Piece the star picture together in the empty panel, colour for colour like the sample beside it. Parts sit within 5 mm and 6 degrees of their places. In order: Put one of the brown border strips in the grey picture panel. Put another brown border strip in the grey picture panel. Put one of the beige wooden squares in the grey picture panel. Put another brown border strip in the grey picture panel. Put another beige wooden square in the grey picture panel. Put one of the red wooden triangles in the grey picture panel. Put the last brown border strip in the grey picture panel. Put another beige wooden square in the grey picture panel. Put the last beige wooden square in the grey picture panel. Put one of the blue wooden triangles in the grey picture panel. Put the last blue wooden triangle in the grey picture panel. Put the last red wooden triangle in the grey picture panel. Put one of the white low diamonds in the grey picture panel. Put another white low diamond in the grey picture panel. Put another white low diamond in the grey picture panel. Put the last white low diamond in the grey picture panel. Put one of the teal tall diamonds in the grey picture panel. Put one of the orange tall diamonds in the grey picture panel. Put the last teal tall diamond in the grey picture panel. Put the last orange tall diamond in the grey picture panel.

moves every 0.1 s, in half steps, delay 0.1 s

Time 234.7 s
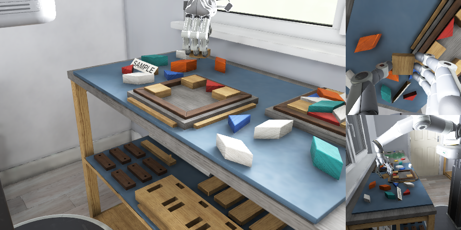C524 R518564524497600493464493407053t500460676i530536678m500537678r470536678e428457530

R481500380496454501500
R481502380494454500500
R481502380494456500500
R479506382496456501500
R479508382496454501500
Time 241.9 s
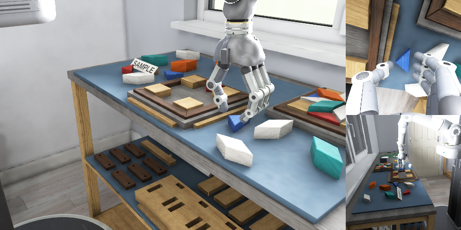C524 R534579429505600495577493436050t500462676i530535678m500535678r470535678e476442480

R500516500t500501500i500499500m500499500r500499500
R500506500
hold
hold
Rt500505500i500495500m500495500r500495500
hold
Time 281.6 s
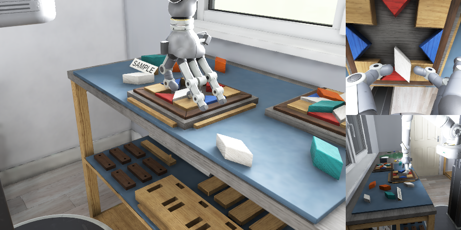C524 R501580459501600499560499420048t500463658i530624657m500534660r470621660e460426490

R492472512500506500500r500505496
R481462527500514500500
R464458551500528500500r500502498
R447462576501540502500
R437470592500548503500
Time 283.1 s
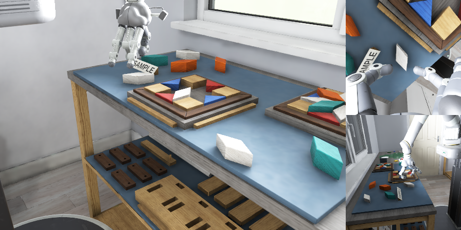C524 R466568511500600500468500405048t500463658i530624657m500535660r470624657e402424519

hold
R500500500500500500500
hold
R500500500
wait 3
R500506500
R500514500
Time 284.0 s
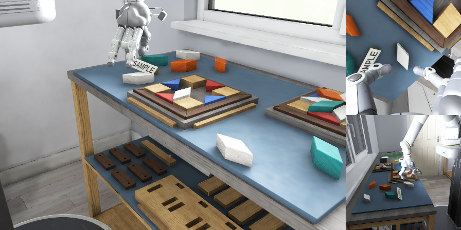C524 R465569511500600500468500405048t500463658i530624657m500535660r470624657e402424519

R500528500
R500540500500502500500
R500546500
R502544499
R500536500
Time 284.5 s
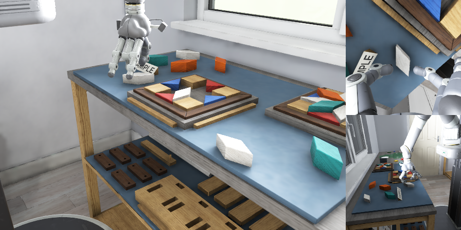C524 R465578511500600500467500406048t500463658i530624657m500535660r470624657e405430523

R500526500
R499514498
R499506498
hold
hold
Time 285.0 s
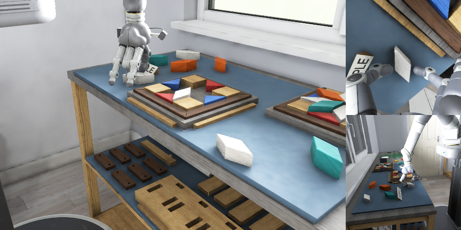C524 R465583511500600500467500406048t500463658i530624657m500535660r470624657e408435525

hold
Rt500504500m500495500
hold
Rm500495500
Rt500506500m500495500
Rm500495500
Rt500505500m500495500
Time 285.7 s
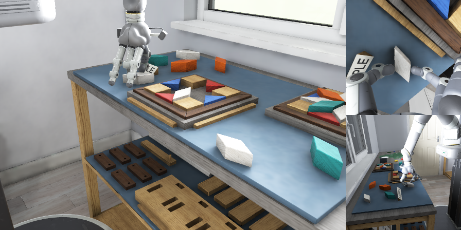C524 R465583511500600500467500406035t500469658i530624657m500528660r470624657e408435525

Rt500499500m500500501
Rt500500499i500498502m500497499r500498502
Rt500501499i500494505m500496498r500493506
Rt500503499i500493506m500495498
R500494500i500492506m500496499r500493505
R500484500i500492506r500494505
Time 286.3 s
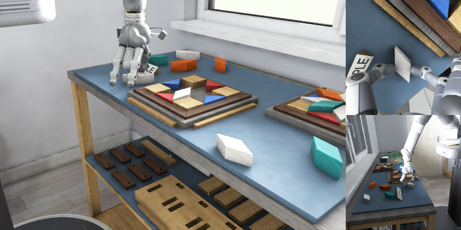C524 R465583511500600500467500406033t500470658i530619662m500526660r470618663e408434525

R505462496500502500500i500492506r500493505
R511436491500504500500i500492505r500494504
R527426472500512500500i500493504r500498501
R550434448500526500500r500497501
R569456426500536500500r500496502
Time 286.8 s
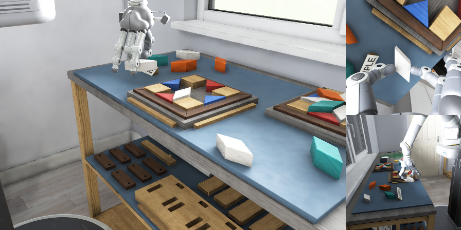C524 R471567505500600500457500410033t500470658i530606670m500526660r470610668e407424518

R581478416500540500500
R584496414500540500500
R580508417498538501500
R567514428500534500500e574540501
R552516443499526498500e558536501
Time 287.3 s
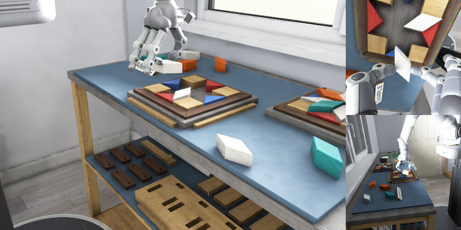C524 R491566484499600500430500429033t500470658i530606670m500526660r470607670e425427516

R534514463499518498500e540524498
R519510482e523514499
R506506492500504500500
R502504499
R500504500499500498500
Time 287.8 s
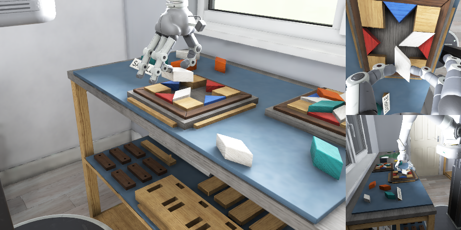C524 R497569477499600500422500438033t500470658i530606670m500526660r470607670e435433516

hold
hold
hold
R500508500
R498518501500500503500
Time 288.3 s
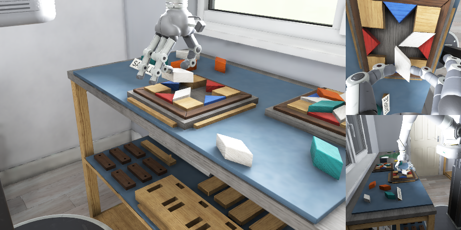C524 R498569477500600500422500437033t500470658i530606670m500526660r470607670e435434516

R498524501
R500524500
R500524500
R500524500
R498522501
